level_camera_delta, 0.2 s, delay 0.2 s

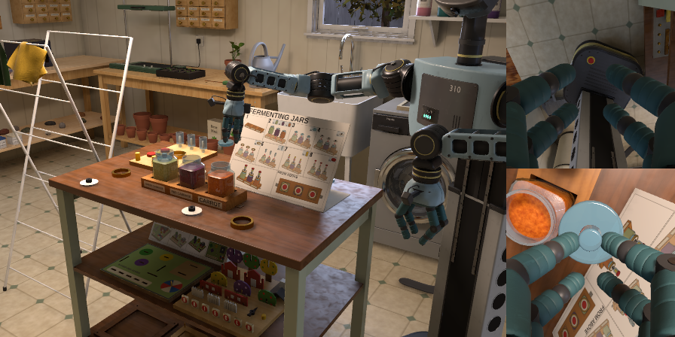R -69 474 1625, -9 100 2, 17 0 99, 15, tips 19 -15 132, 19 15 131, -19 13 130, -19 -13 130. L 382 527 1029, 0 100 0, -71 0 71, 22, tips 18 19 131, 19 -19 131, -19 -18 131, -19 19 131. Base. Camera 678, 0 34 94, 100 -1 0

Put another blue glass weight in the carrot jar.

R489528440498500503485t500502500i500498499m500500500r500500500 L500500500500500500501t500500500i500499500m500500500r500500500
